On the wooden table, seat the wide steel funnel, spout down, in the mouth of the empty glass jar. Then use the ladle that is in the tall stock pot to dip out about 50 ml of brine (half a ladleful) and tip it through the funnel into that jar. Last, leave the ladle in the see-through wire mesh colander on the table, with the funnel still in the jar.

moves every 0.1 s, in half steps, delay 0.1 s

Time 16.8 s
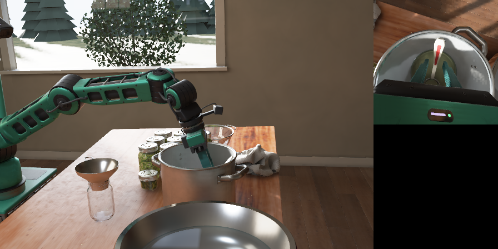C516 R516625532531595499495500400046e400559574

R492500503500500500460
R492500501
R492500501502500500481
hold
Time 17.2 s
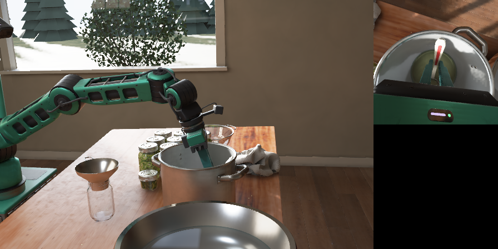C516 R516625533530595499496500400019e401559575

hold
hold
hold
hold
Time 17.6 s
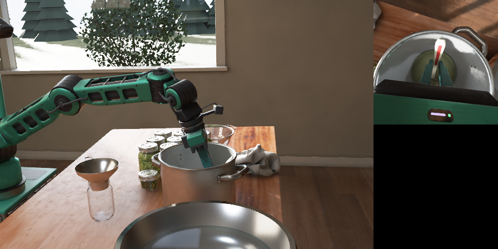C516 R516625532530595500496501400019e401560574

hold
R492496499499502494500
R492490499500502488500
R489480498499500480500
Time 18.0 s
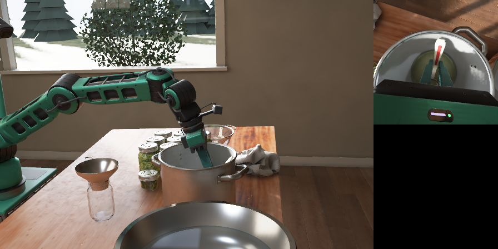C516 R516624532533595499495500400019e399558574

R489474498500500474500
R486466498499500468500
R484466499499498466500
R480466501498498464500e420486428
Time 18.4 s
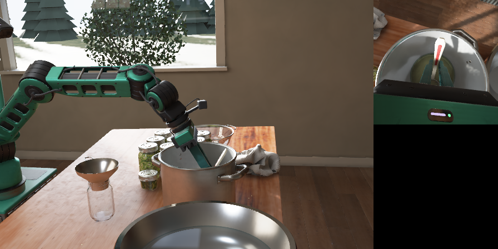C516 R514619532550587497495500400019e383546562

R476466502500498464500
R470470503500500464500
R466474501500500464500
R466478503501498465500
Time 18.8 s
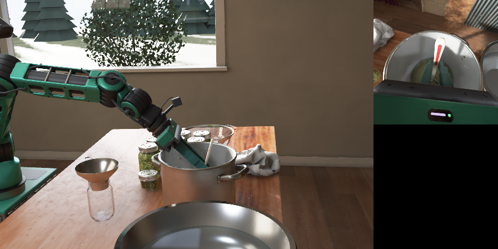C516 R509613532573568496495499400019e356538547

R468482501501498469500
R474486502501498478500
R482492501500500486500
R490494502
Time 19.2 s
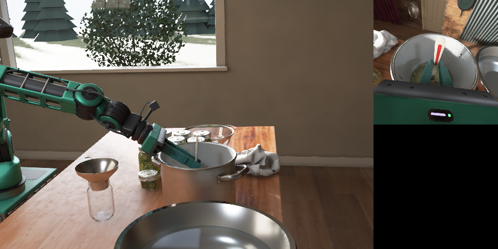C516 R504611532583556497496500400019e346537543

R494496501500500498500
hold
hold
hold
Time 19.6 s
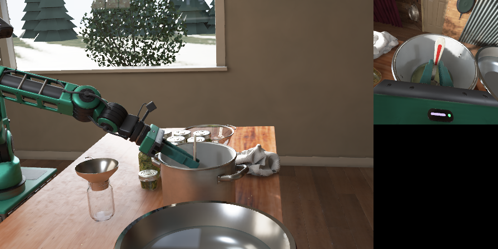C516 R504611533584555497496500400019e344537542

R498496500
R502498500501500504500
R508500499500500510500
R516504499501500518500
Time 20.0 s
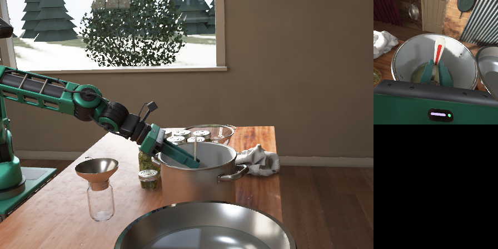C516 R504611533582557497496500400019e345537542

R520508501501500522500
R524510498500500524500e592534518
R522510499500500524500
R518506499502502524500
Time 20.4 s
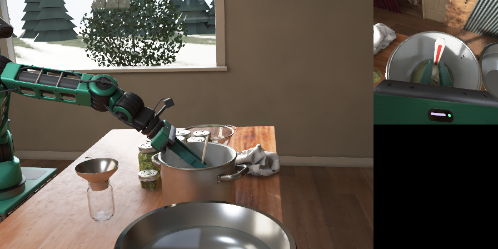C516 R509613532572570498497500400019e355538547

R514498500501502520500
R508478501500500512500
R504460501499500506500
R500440500499502504500
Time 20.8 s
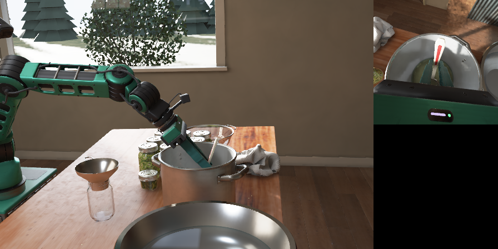C516 R512611532562579498496501400019e367540554

R500426500499500504500
R498410502
R494404499
R494404499
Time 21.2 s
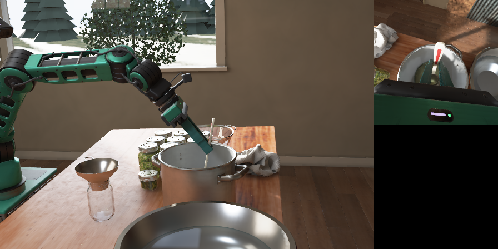C516 R513597532560580498496500400019e370537559

R494402501
R494404501500502500500
R494406501
R492412499
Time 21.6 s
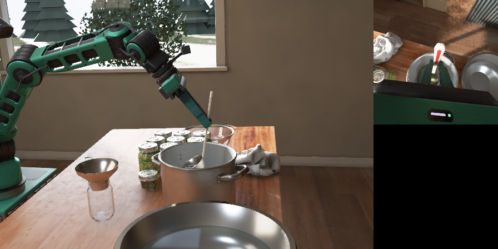C516 R513575532560580498496500400019e375534569

R492420501500500500500
R494434501e580554534
R494448503e577558526
R492466503
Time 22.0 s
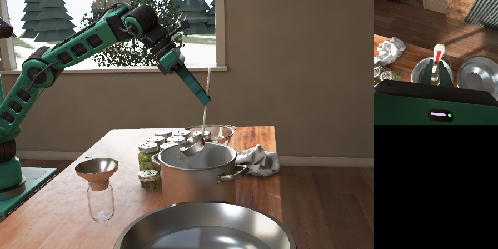C516 R512561532560580498496501400019e382536575

R492480503
R492492501
hold
hold
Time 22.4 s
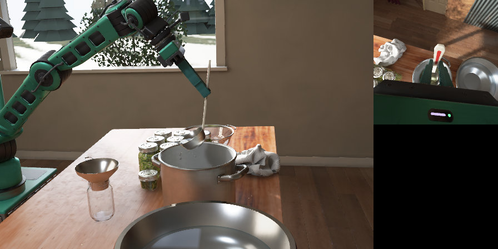C516 R513557533560580498496500400019e386540578

hold
R490500502
hold
hold
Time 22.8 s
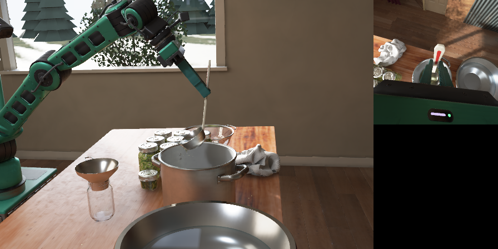C516 R512557532560580498496500400019e386539578

hold
hold
hold
hold
